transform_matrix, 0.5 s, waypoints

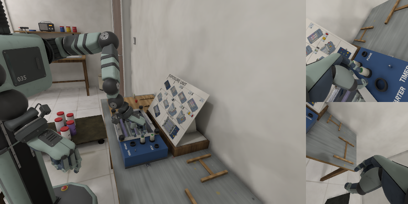R 437 -247 1042, 0 0 -100, 100 0 0, 23, tips 13 15 105, 13 64 106, 6 37 63, -8 34 55. L 537 101 914, 3 0 -100, -96 -26 -3, 13, tips 13 -20 105, 13 -55 105, 6 -36 62, -8 -34 55. Base. Camera 700 -505 1376, -15 90 -42, 98 18 4
right matrix: 0.000 1.000 0.003 0.437 1.000 0.000 0.001 -0.247 0.001 0.003 -1.000 1.042; gripper: 0.023; thumb: 0.013 0.015 0.105; index: 0.013 0.064 0.106; middle: 0.006 0.037 0.063; ring: -0.008 0.034 0.055
left matrix: 0.261 -0.965 0.033 0.537 -0.965 -0.261 0.003 0.101 0.006 -0.032 -0.999 0.914; gripper: 0.013; thumb: 0.013 -0.020 0.105; index: 0.013 -0.055 0.105; middle: 0.006 -0.036 0.062; ring: -0.008 -0.034 0.055
base: 0.000 0.000 0.000

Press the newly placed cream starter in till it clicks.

right matrix: 0.011 1.000 0.002 0.441 1.000 -0.011 -0.001 -0.246 -0.001 0.002 -1.000 1.040; middle: 0.006 0.037 0.062
left matrix: 0.266 -0.964 0.000 0.537 -0.964 -0.266 -0.001 0.101 0.001 0.000 -1.000 0.924; gripper: 0.028; thumb: 0.013 -0.014 0.105; index: 0.013 -0.075 0.106; ring: -0.008 -0.033 0.054
base: 0.000 0.000 -0.001
